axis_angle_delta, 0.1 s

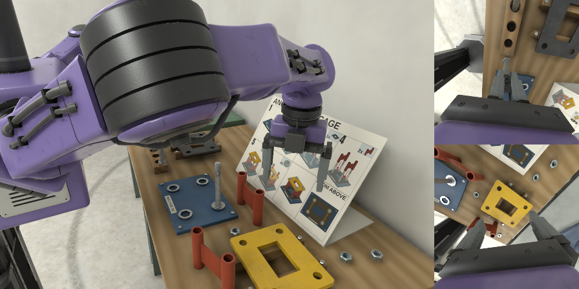R 500 -315 231, 0 0 -100, 64 -77 0, 94. L 371 191 172, 0 1 -100, 100 -10 0, 15. Base. Camera 145 -677 538, 41 80 -43, 89 -46 -1

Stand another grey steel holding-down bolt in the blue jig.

right position: 0.0 0.0 0.0; rotation: 0.99 -0.17 0.02 0.1
left position: -0.7 -8.4 -0.7; rotation: -0.98 -0.20 0.02 0.5; gripper: 0.0
base: 0.0 0.0 0.0
